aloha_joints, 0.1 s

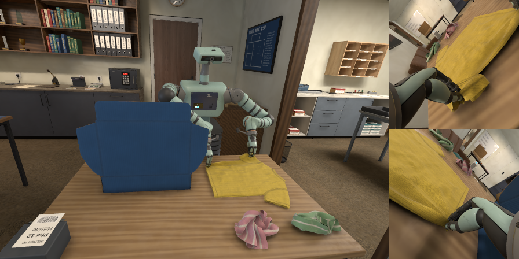R joints 103 30 -113 105 -156 73 -81, 486 -24 22, 0 0 -100, 100 -1 0, 0, tips 14 33 106, 18 44 106, 3 42 105. L joints 20 58 -27 132 56 -96 84, 422 251 41, 0 0 -100, -100 0 0, 0, tips 12 -32 106, 18 -43 106, 3 -42 105. Torso joints 228. Base. Camera 1380 -241 566, -93 14 -35, 13 99 5
[0.342, 1.006, -0.463, 2.312, 0.976, -1.677, 1.470, 0.00, 0.012, -0.032, 0.106, 0.018, -0.043, 0.106, 0.003, -0.042, 0.105, 1.789, 0.531, -1.975, 1.838, -2.721, 1.277, -1.408, 0.00, 0.014, 0.033, 0.106, 0.018, 0.044, 0.106, 0.003, 0.042, 0.105, 0.228, 0.000, 0.000, 0.000]

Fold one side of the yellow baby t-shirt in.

[0.399, 1.015, -0.450, 2.301, 1.057, -1.725, 1.483, 0.00, 0.016, -0.064, 0.090, 0.016, -0.023, 0.095, 0.004, -0.033, 0.100, 1.797, 0.543, -1.965, 1.838, -2.695, 1.259, -1.430, 0.00, 0.016, 0.064, 0.090, 0.015, 0.023, 0.095, 0.004, 0.034, 0.100, 0.228, 0.000, 0.000, 0.000]
